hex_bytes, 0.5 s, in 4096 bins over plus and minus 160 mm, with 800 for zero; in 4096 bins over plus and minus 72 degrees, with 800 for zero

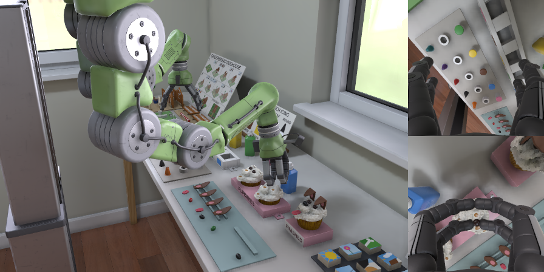R 206 552 1004, 22 97 -7, -32 0 -95, 0, tips 18 -8 130, 18 5 130, -18 12 130, -18 -11 130. L -100 471 1494, 0 100 0, 99 0 -16, 126, tips 18 74 147, 18 -74 147, -18 -74 147, -18 74 147. Base. Camera 639, -1 37 93, 100 2 0

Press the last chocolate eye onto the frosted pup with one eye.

8007F68A38067FA811FFF800800800800800800800800800800800800800800800800800800000800800800800800800800800800800800800800800800
